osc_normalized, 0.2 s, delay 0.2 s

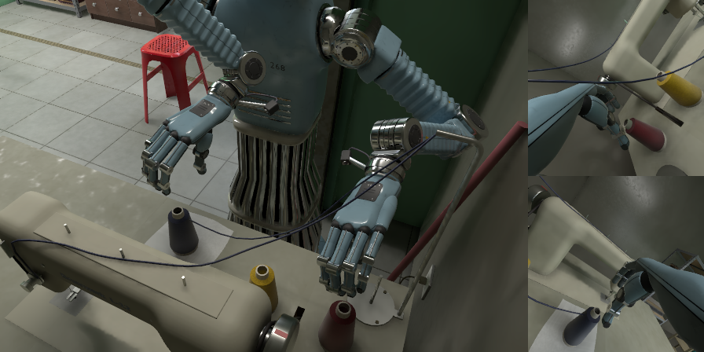R 434 -13 197, 22 -9 -97, 95 -21 24, 83, tips 16 40 127, 25 139 127, 6 139 127, -11 140 123, -28 143 106. L 474 331 157, 29 24 -93, -95 22 -23, 75, tips 16 -43 128, 25 -135 127, 6 -135 127, -11 -136 122, -28 -138 106. Camera 861 355 701, -67 -31 -68, -43 90 1

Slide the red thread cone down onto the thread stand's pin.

[0.000, 0.001, 0.000, 0.000, 0.000, 0.000, -0.54, 0.000, 0.000, 0.000, 0.000, 0.000, 0.000, 0.000, 0.000, 0.000, 0.000, 0.000, 0.000, 0.000, 0.000, 0.000, 0.000, 0.001, 0.000, 0.003, -0.004, 0.004, -0.39, 0.000, 0.000, 0.000, 0.000, 0.000, 0.000, 0.000, 0.000, 0.000, 0.000, 0.000, 0.000, 0.000, 0.000, 0.000]
